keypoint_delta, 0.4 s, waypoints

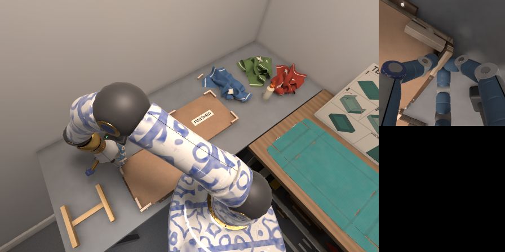R -294 727 247, 20 98 1, -56 11 82, 6, tips 0 -13 147, 7 7 145, -7 7 145. Base. Head -6 60. Camera 765, 0 87 50, 100 0 0

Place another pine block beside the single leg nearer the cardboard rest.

R501505499503499495496500504t500496499i507502501m493501501 B500500500
